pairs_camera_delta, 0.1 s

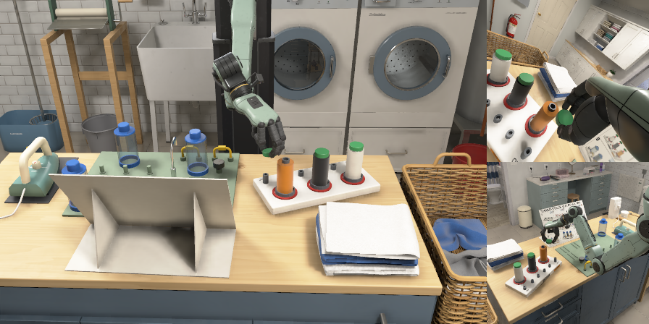R 74 -39 1407, 14 91 40, 57 25 -78, 34, tips 20 30 148, 31 83 150, 8 83 149, -14 51 67. Camera 1725, -2 -86 -51

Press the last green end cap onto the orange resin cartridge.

position x=+32 y=-7 z=-6 rotation rx=-0.3 ry=+6.9 rz=+2.1 grip=-15 thumb thumb_x=+1 thumb_y=+14 thumb_z=-3 index index_x=-1 index_y=-7 index_z=-2 middle middle_x=+0 middle_y=-7 middle_z=-2 ring ring_x=+0 ring_y=+0 ring_z=+0
